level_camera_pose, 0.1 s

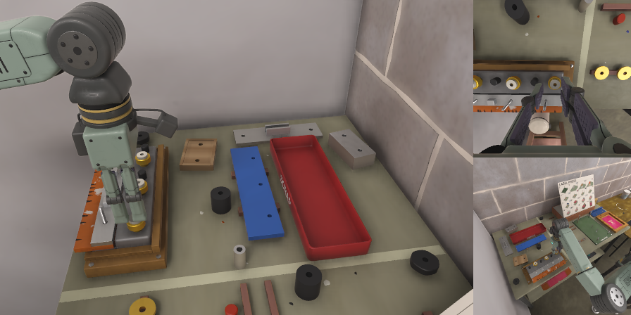R -169 386 426, 0 100 0, 14 0 -99, 32. Base. Camera 484, -2 59 81, 100 3 0
R458597356500600500514500401032 B500500500

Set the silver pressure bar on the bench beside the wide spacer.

R453594363500600500514500401072
